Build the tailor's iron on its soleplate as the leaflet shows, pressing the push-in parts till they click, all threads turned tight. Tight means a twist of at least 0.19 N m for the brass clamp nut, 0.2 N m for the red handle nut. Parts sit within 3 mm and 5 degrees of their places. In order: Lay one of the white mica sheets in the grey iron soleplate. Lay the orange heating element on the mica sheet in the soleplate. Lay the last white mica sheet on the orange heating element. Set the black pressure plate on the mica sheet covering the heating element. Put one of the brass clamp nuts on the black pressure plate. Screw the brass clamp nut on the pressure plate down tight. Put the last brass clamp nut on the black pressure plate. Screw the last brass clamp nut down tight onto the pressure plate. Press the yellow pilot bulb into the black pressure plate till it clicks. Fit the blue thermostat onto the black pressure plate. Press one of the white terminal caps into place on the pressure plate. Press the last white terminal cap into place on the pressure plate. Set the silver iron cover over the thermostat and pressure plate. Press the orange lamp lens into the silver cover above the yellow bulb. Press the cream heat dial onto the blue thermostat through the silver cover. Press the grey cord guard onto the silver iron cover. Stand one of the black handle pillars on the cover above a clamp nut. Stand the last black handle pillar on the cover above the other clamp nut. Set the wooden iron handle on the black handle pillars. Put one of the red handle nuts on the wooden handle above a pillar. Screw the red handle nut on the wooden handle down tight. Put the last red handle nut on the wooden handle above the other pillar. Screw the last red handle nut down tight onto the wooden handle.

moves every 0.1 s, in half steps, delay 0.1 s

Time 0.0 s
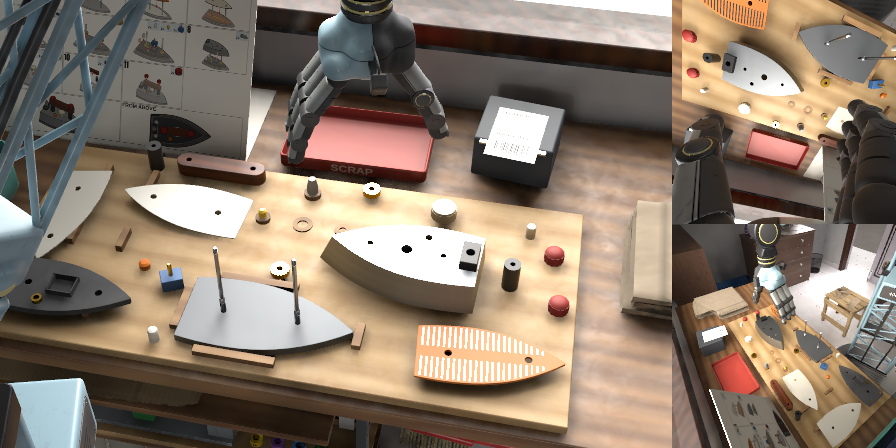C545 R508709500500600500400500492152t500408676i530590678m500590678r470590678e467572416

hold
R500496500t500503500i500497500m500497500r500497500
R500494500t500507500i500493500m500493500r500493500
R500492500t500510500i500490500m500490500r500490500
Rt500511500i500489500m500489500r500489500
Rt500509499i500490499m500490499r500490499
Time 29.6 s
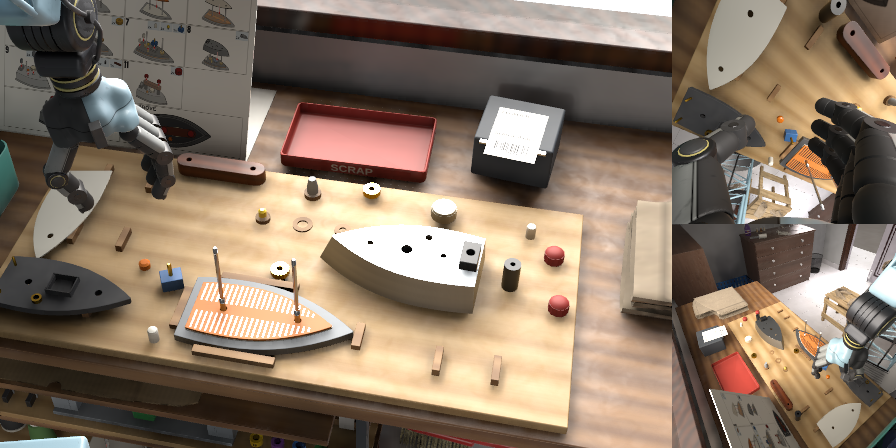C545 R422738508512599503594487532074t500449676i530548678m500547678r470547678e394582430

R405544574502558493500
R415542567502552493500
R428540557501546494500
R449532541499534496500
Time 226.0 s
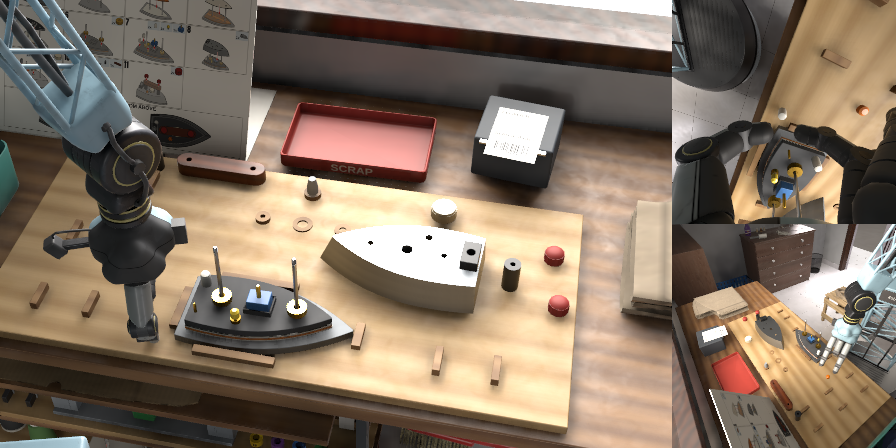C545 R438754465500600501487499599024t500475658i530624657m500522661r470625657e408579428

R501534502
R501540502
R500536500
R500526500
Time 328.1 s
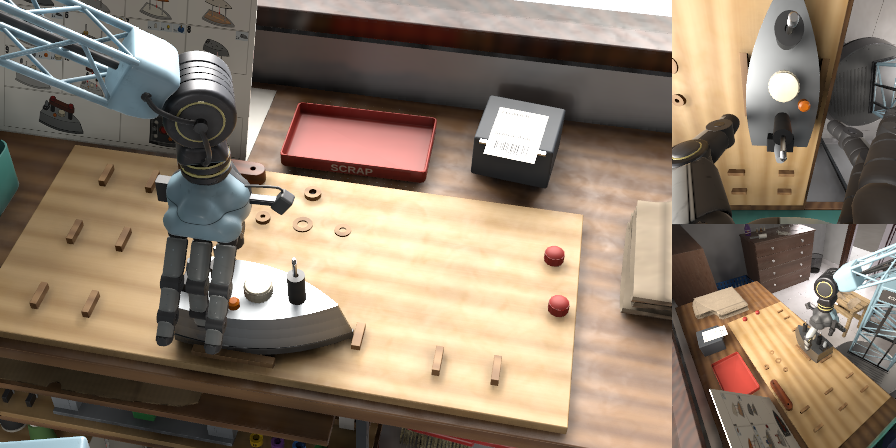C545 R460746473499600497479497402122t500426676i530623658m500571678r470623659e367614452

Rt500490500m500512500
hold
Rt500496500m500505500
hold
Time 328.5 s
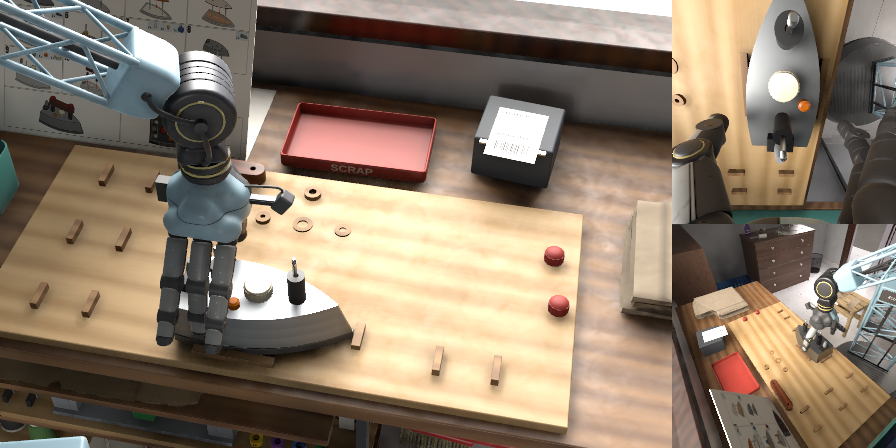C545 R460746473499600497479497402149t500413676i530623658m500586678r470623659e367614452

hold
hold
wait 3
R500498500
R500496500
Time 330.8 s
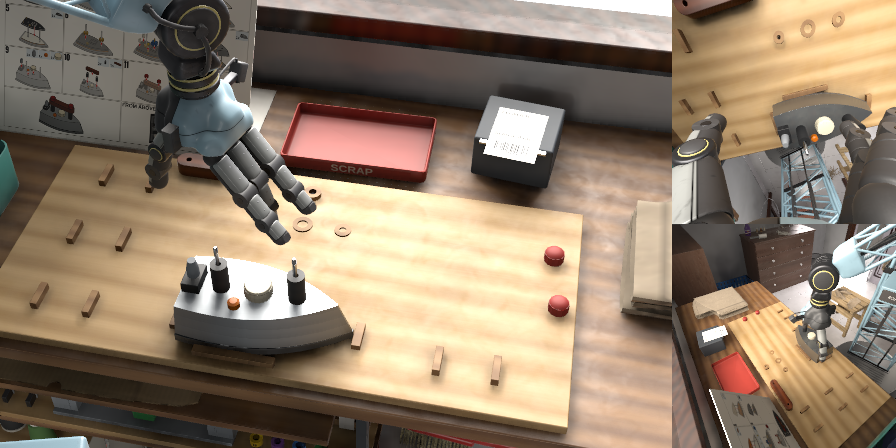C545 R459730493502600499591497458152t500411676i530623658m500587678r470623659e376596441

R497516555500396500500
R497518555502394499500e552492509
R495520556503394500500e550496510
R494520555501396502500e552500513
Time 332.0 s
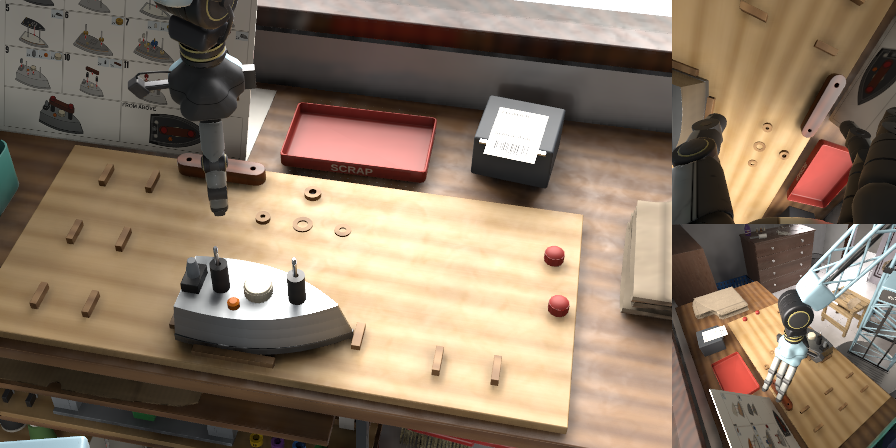C545 R456743527499600502479498598152t500411676i530623658m500587678r470623659e409599450

R495528556501396502500e554532525
R495528554501396502500e552536526
R495528549501406502500
R496528541503418500500
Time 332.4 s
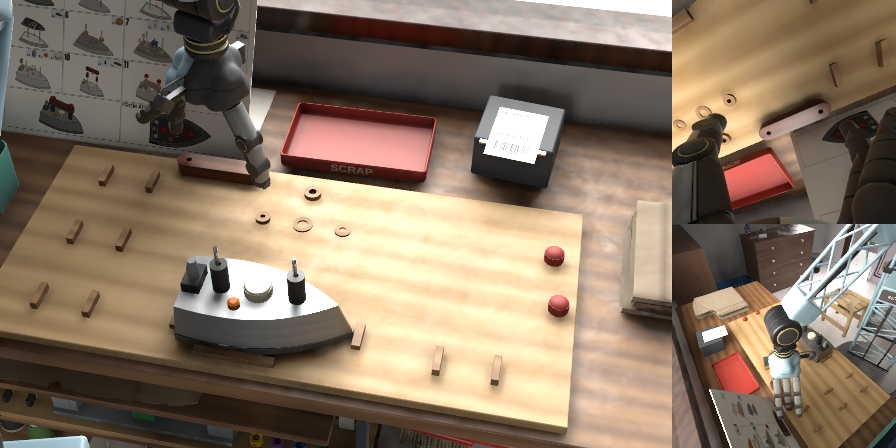C545 R454748538498600501419498559152t500411676i530623658m500587678r470623659e419605455

R497522532503438500500
R497518522502458499500
R498510511500478500500
hold
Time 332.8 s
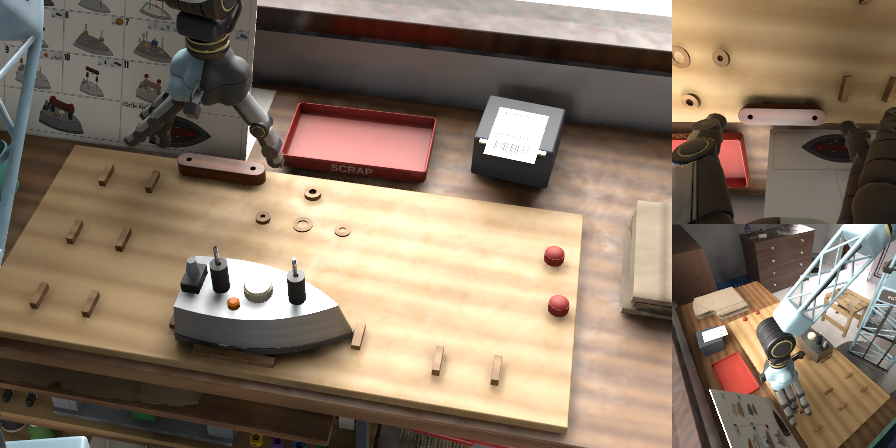C545 R454753544498600500403498523152t500411676i530623658m500587678r470623659e425611459

hold
hold
R500500500
R501508502498502501500
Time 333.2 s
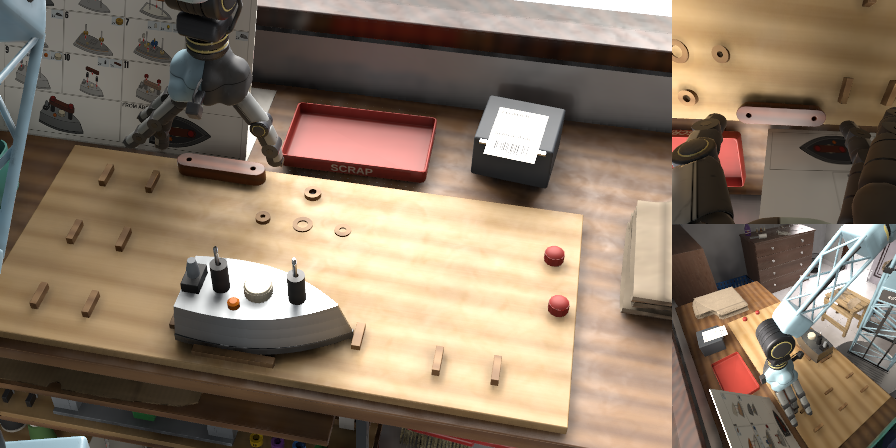C545 R454753545498600500402498521152t500411676i530623658m500587678r470623659e426612459

R501520502494502502500
R503534500492500503500
R503542500494500502500
R503536500
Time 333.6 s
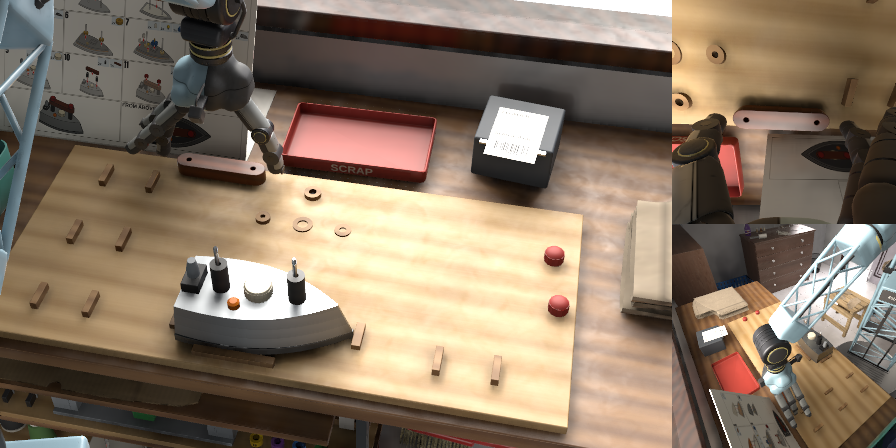C545 R454758545496600496402497522152t500411676i530623658m500587678r470623659e427616462

R500526500
R500514500
hold
hold
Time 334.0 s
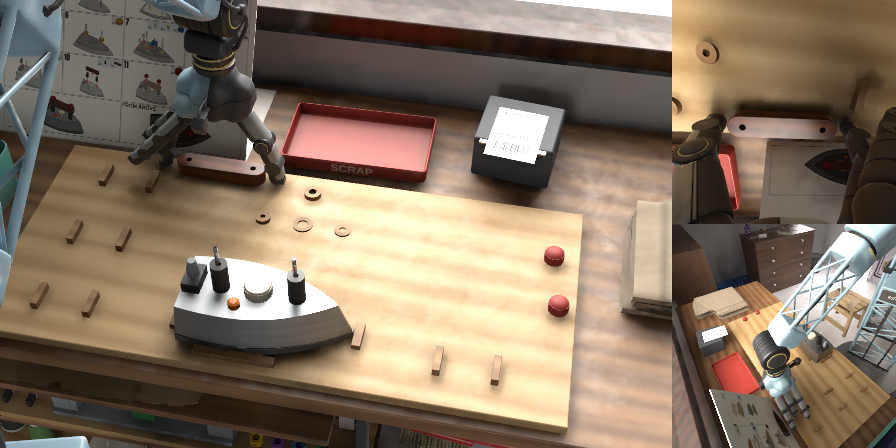C545 R454762545497600496402498522152t500411676i530623658m500587678r470623659e427619464

Rt500503500m500497500r500502498
Rt500507500m500494500
Rt500510500m500491500
Rt500512500m500490499
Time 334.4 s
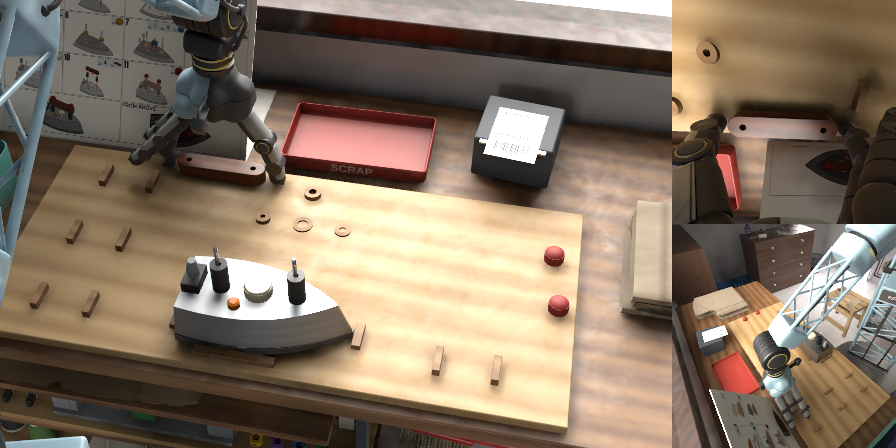C545 R455762545497600496402498522148t500412675i530623658m500583679r470622659e427620464

Rt500513501m500489500
Rt500512501m500496500
Rt500502502i500501499m500496501
Rt500507504i500498502m500486503r500499500
Rt500512504i500494505m500476503r500495504
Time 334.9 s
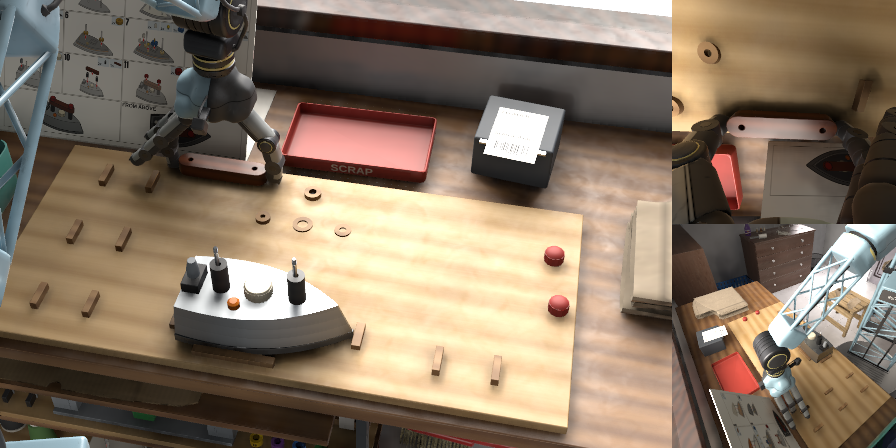C545 R455762545497600496402498522137t500417675i530623658m500577678r470622660e427620464

Rt500515504i500491507m500476503r500492506
Rt500518503i500491507m500476502r500494505
Ri500492506r500496503
Ri500492505r500498501
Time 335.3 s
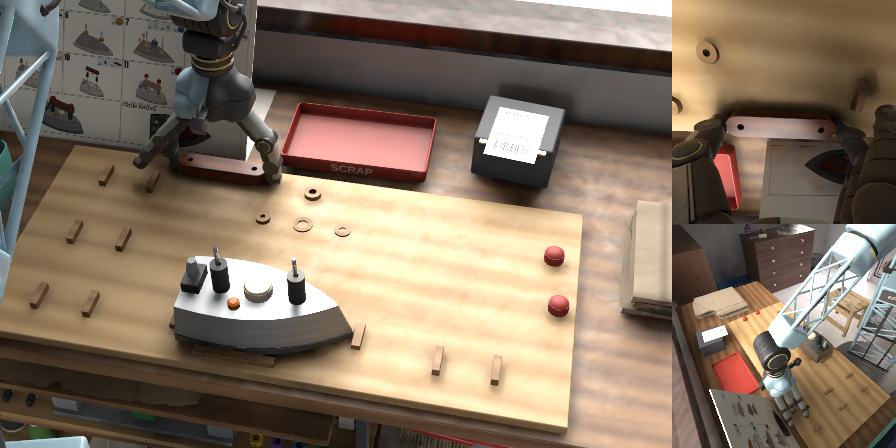C545 R454762545497600496402498522134t500417676i530615665m500574679r470611668e427619464

Ri500492505
Rt500516504i500493504r500498501
Ri500493504r500495503
R500494500i500493504r500494503
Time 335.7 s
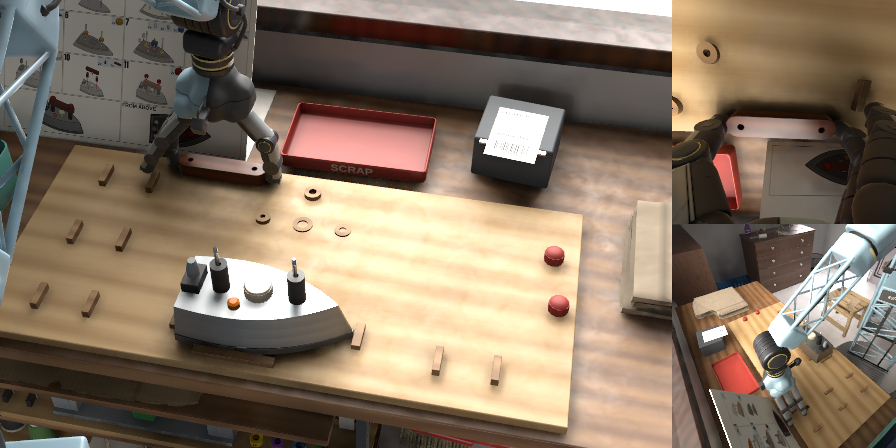C545 R454762545497600496402498522134t500417675i530606671m500575678r470608670e427620464

R500486500
R500474500t500516503i500495503m500476502r500496502
R500464497r500495502
R501446492r500495503
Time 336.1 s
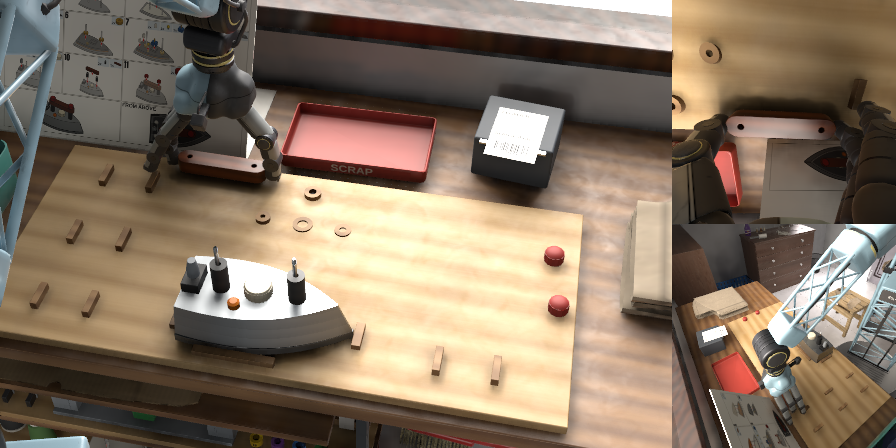C545 R454760545496600496402498522134t500417676i530600675m500574678r470602673e427618463

R504432479e491450469
R511424449m500475502r500496502e491430452
R518424421502500499500i500500499r500498500
R526430398
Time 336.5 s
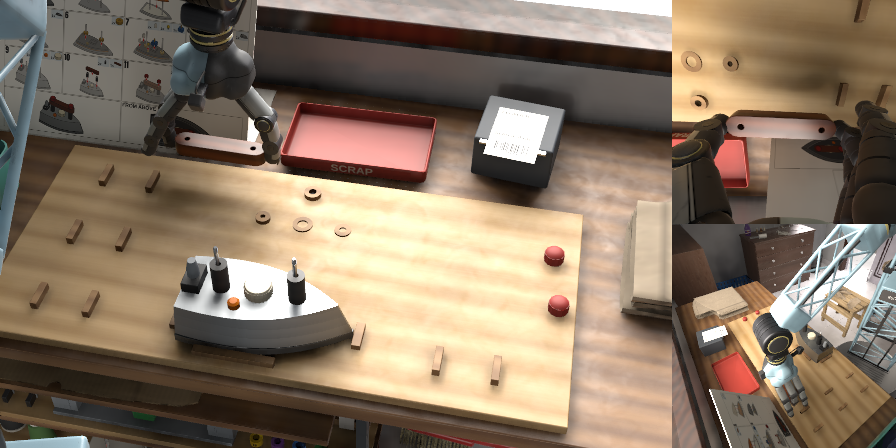C545 R455748540496600496402497522134t500417676i530598675m500575678r470597676e426608457

R527436387502500499500r500499500
R528446381500500500500i500497501
R527452377500500500500
R530458374500500500500e502430413
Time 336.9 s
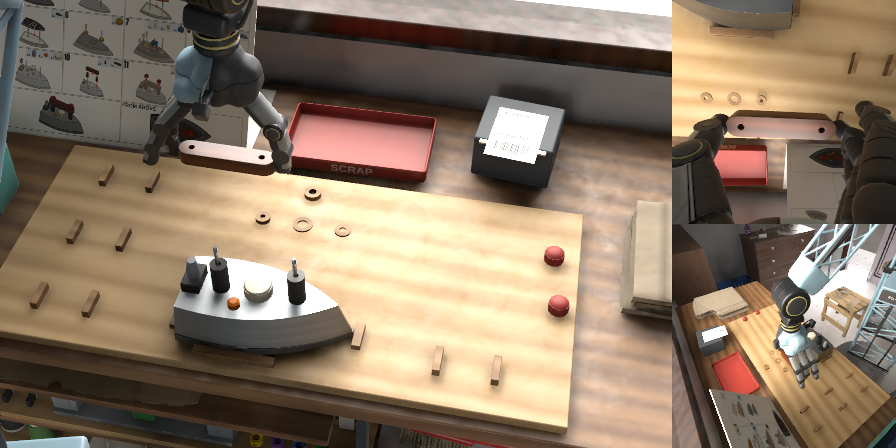C545 R461735519497600498402498522134t500418676i530598675m500575678r470595676e427590440

R529462373502500499500
R530466374
R530472374500500500500
R527480387500500500500
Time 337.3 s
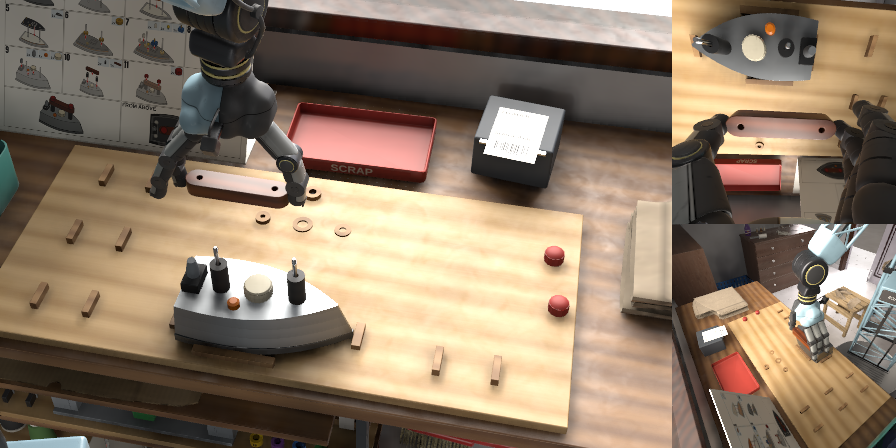C545 R467727494498600500402498522134t500418676i530595676m500575678r470595676e428577422

R522488400
R516498428
R512506453
R507506480500500500500
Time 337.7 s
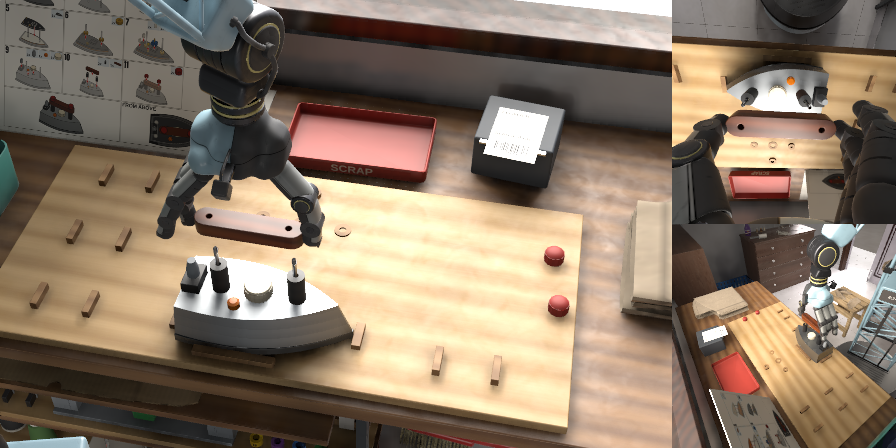C545 R471724473498600501402498522134t500418676i530595676m500575678r470595676e430570408

R502502493
hold
hold
hold
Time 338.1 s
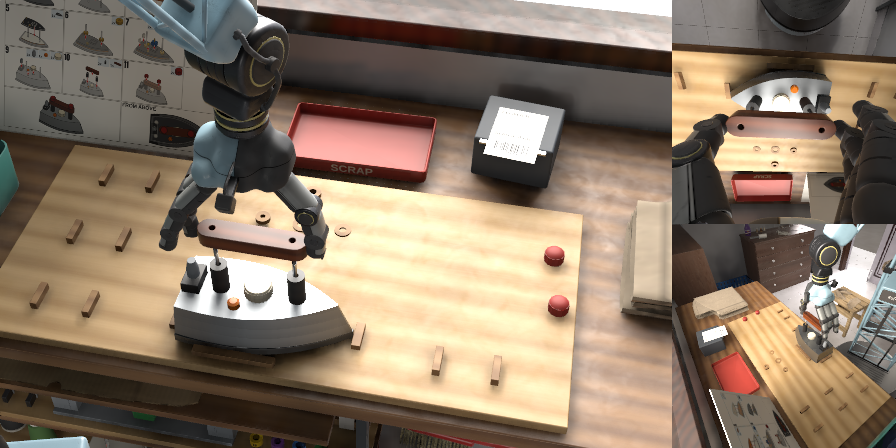C545 R472725471498600502402498522134t500418676i530595676m500575678r470595676e430569407

R501508502499500498500
R500516503
R500518503499500498500
R501514502
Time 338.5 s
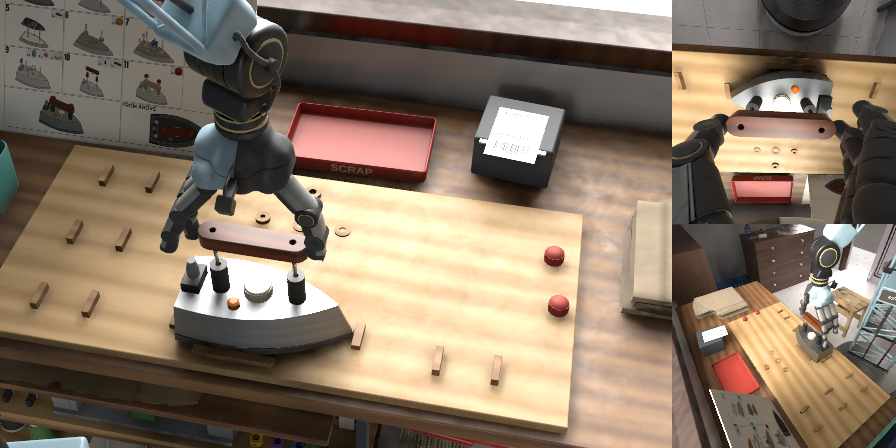C545 R472727471498600501402498522134t500418676i530595676m500575678r470595676e431570409

R500510500
R500510500
hold
hold
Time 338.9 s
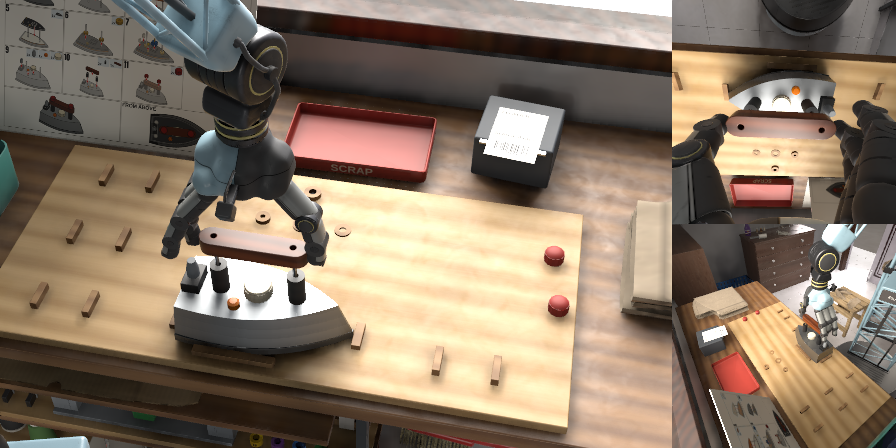C545 R472729471499600501402499522134t500418676i530595676m500575678r470595676e431571411

hold
R500512500
R500522500502502499500
R500530500
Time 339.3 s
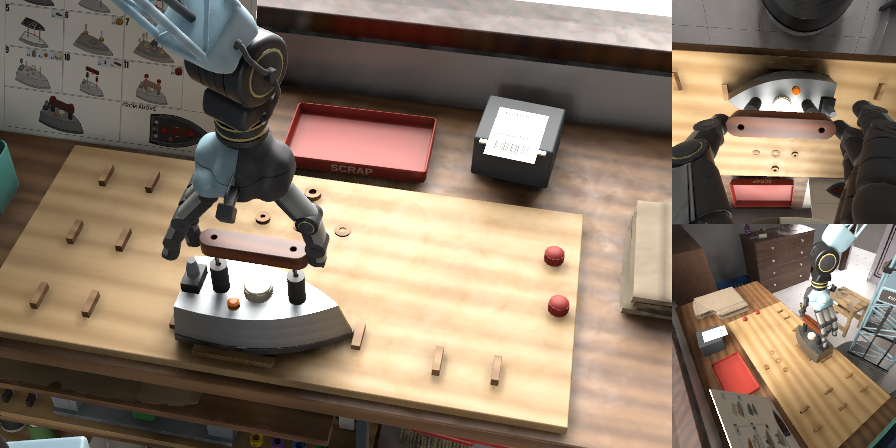C545 R472730471499600501402499522134t500418676i530595676m500575678r470595676e432571411

R500526500
R500520500e500510520
R500516500e496508515
Re498504507
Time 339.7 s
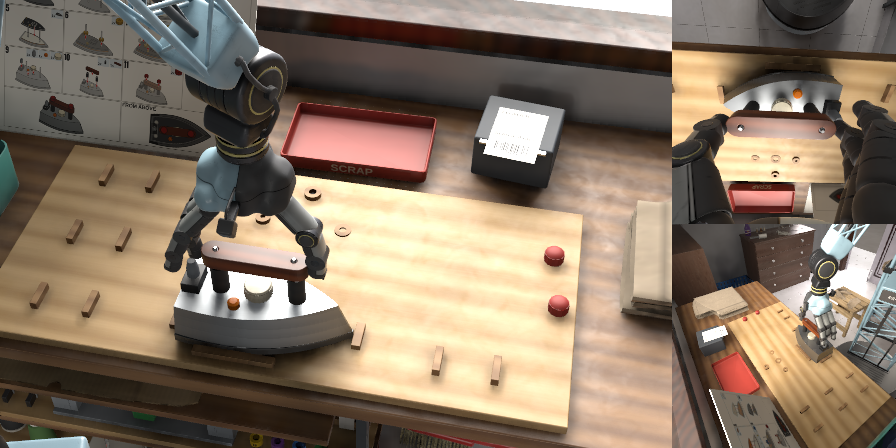C545 R472736471499600501402499522134t500418676i530595676m500575678r470595676e433573415

hold
hold
hold
Rt500508502m500487502
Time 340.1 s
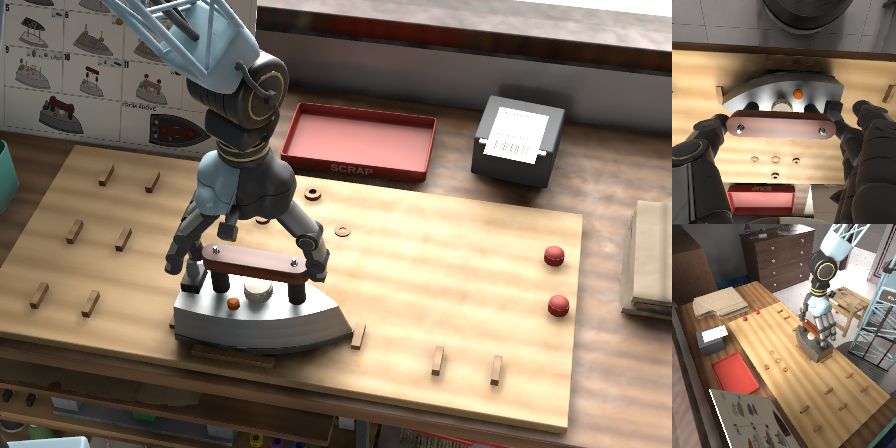C545 R472737471499600501402499522134t500418676i530595676m500575678r470595676e433574416

Rt500501500m500500501
Rt500499500m500501500
hold
Rt500499500m500499500
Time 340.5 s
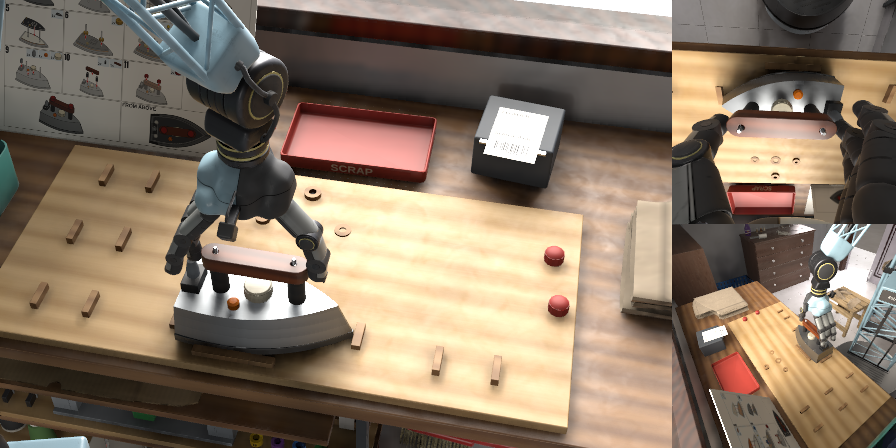C545 R472737471499600501403499522138t500416675i530595676m500577678r470595676e433574416

Rt500499500m500500501
Rt500495500i500502499m500505500r500502499
Rt500493501i500515492m500509500r500515492
Rt500495501i500517491m500507500r500517491
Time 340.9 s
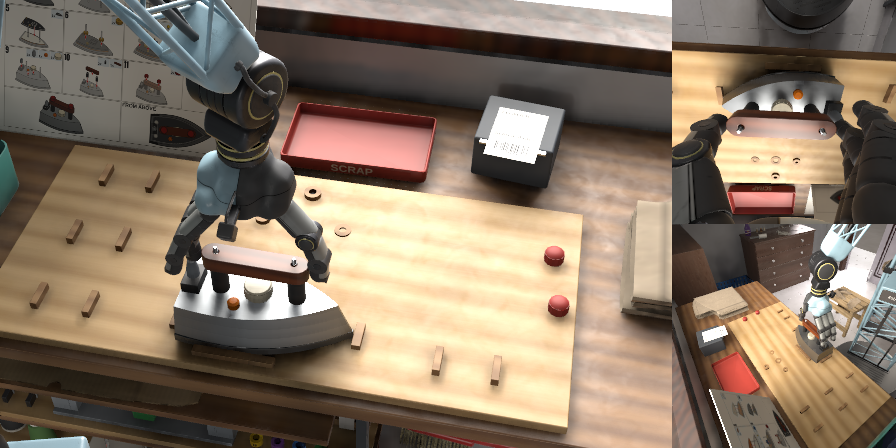C545 R472737471499600501403499522144t500413675i530596676m500580679r470595676e433574416

Rt500500501i500516490m500504500r500517490
Rt500503500i500515489r500515489
Rt500503500i500513490r500513490
Ri500509493r500510492
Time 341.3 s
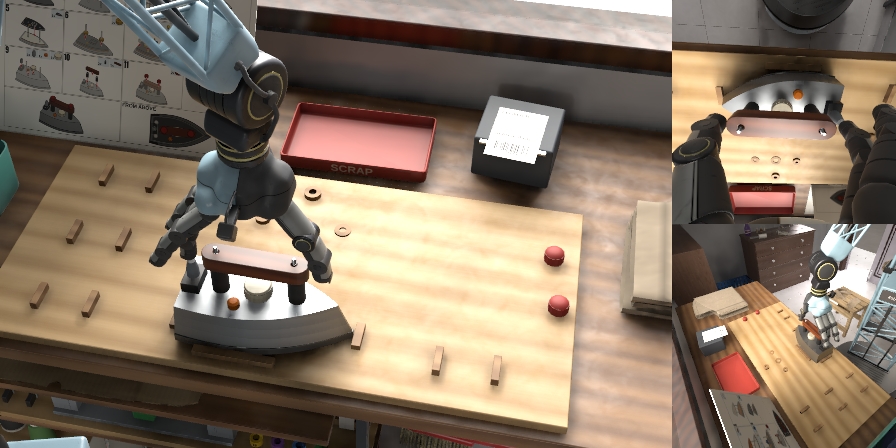C545 R472737471499600501403499522151t500412676i530616663m500586678r470616664e433574416

Ri500506496
R500494500r500503498
R500484500
R506470501
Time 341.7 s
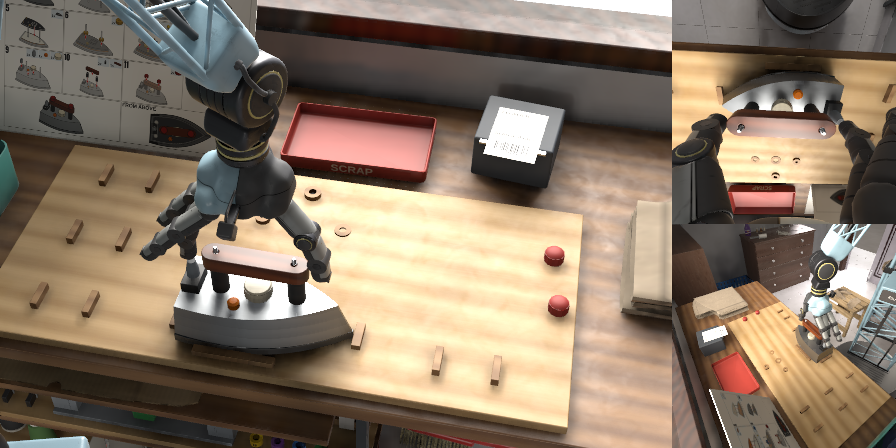C545 R472736471499600501403499522150t500412676i530625657m500586678r470625657e432574416

R517458500499502498500
R538456501499508498500
R562462503497514500500
R570474503498514501500
